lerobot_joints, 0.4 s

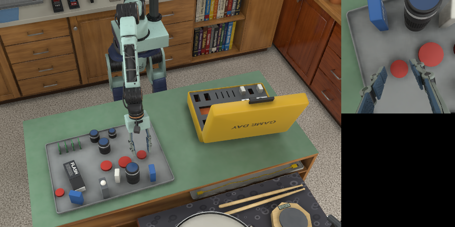R joints 19 55 7 72 -1 38 -16, 696 -162 929, 26 1 -96, 2 -100 0, 56. Torso joints 431. Base. Camera 1698 -393 2294, -63 23 -74, 32 95 2
{"j1.pos": 19.2, "j2.pos": 55.5, "j3.pos": 6.6, "j4.pos": 71.9, "j5.pos": -1.4, "j6.pos": 38.3, "j7.pos": -16.4, "grip.pos": 40, "t1.pos": 430.8, "forward.pos": 0.0, "left.pos": 0.0, "turn_left.pos": 0.0}

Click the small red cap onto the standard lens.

{"j1.pos": 19.2, "j2.pos": 57.0, "j3.pos": 6.5, "j4.pos": 71.8, "j5.pos": -1.4, "j6.pos": 36.7, "j7.pos": -16.5, "grip.pos": 40, "t1.pos": 430.9, "forward.pos": 0.0, "left.pos": 0.0, "turn_left.pos": 0.0}
